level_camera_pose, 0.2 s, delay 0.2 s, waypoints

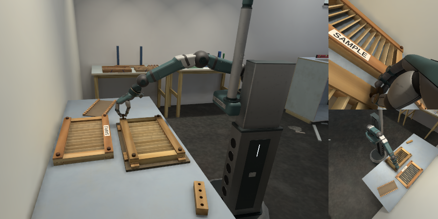R -223 533 1219, -2 100 -1, -99 -2 -11, 12, tips 16 32 124, 24 59 125, 7 59 125. Base. Camera 617, 2 37 93, 100 -5 0
R444633555498600499401498489012t500500500i500500500m500500500 B500500500

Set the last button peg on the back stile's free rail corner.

R444634555499600499401499488028t500492500i500508500m500510500 B501500500
